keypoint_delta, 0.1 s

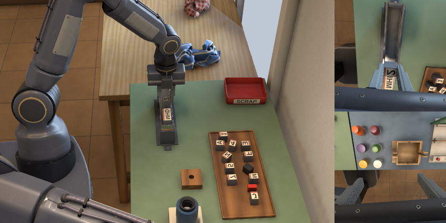R 34 785 298, 0 100 0, 14 0 -99, 110. L -4 1004 1103, 0 100 0, 100 0 6, 25. Base. Camera 1912, 0 69 72, 100 0 0

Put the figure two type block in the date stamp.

R500500500500500500500500500 L500516500495499500505499500 B500500500
